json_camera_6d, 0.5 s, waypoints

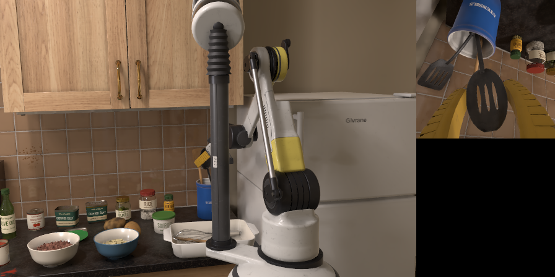R -17 92 1789, -40 43 81, -70 43 -57, 62. Camera 625, -2 -99 -15
{"arm": {"position": [-0.017, 0.092, 1.789], "rotation": [0.594, 0.794, -0.131, -0.699, 0.429, -0.572], "gripper": 0.062}}

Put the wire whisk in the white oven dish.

{"arm": {"position": [-0.005, 0.086, 1.796], "rotation": [0.486, 0.849, -0.211, -0.805, 0.340, -0.486], "gripper": 0.052}}
